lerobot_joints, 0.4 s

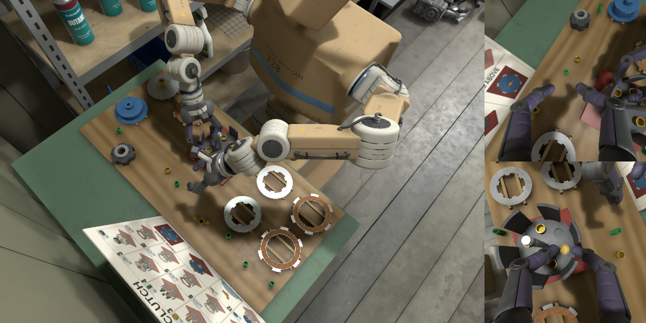R joints 131 14 -112 96 -42 23 -156, 456 -4 91, 16 47 -87, 95 -32 0, 19, tips 0 -19 146, 0 17 146. L joints 130 19 -116 82 -38 25 -159, 558 62 127, 33 -52 -79, -85 -53 -1, 33, tips 0 25 146, 0 -24 147. Torso joints 293. Base. Camera 731 404 970, -32 -30 -90, -72 70 2
{"right_j1.pos": 130.9, "right_j2.pos": 14.0, "right_j3.pos": -111.7, "right_j4.pos": 95.5, "right_j5.pos": -41.6, "right_j6.pos": 22.9, "right_j7.pos": -156.4, "right_grip.pos": 15, "right_thumb_x.pos": 0.0, "right_thumb_y.pos": -18.8, "right_thumb_z.pos": 145.7, "right_index_x.pos": 0.0, "right_index_y.pos": 17.2, "right_index_z.pos": 146.0, "left_j1.pos": 130.1, "left_j2.pos": 19.2, "left_j3.pos": -116.3, "left_j4.pos": 81.8, "left_j5.pos": -38.4, "left_j6.pos": 25.1, "left_j7.pos": -158.7, "left_grip.pos": 26, "left_thumb_x.pos": 0.0, "left_thumb_y.pos": 25.1, "left_thumb_z.pos": 146.1, "left_index_x.pos": 0.0, "left_index_y.pos": -24.4, "left_index_z.pos": 147.0, "t1.pos": 293.2, "forward.pos": 0.0, "left.pos": 0.0, "turn_left.pos": 0.0}

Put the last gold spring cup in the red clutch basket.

{"right_j1.pos": 139.4, "right_j2.pos": 15.4, "right_j3.pos": -109.2, "right_j4.pos": 93.4, "right_j5.pos": -47.0, "right_j6.pos": 32.9, "right_j7.pos": -155.1, "right_grip.pos": 22, "right_thumb_x.pos": 0.0, "right_thumb_y.pos": -24.0, "right_thumb_z.pos": 145.7, "right_index_x.pos": 0.0, "right_index_y.pos": 23.0, "right_index_z.pos": 146.1, "left_j1.pos": 124.4, "left_j2.pos": 7.7, "left_j3.pos": -116.0, "left_j4.pos": 71.7, "left_j5.pos": -36.6, "left_j6.pos": 23.2, "left_j7.pos": -156.7, "left_grip.pos": 26, "left_thumb_x.pos": 0.0, "left_thumb_y.pos": 24.5, "left_thumb_z.pos": 146.1, "left_index_x.pos": 0.0, "left_index_y.pos": -24.5, "left_index_z.pos": 146.9, "t1.pos": 293.2, "forward.pos": 0.0, "left.pos": -0.1, "turn_left.pos": 0.0}
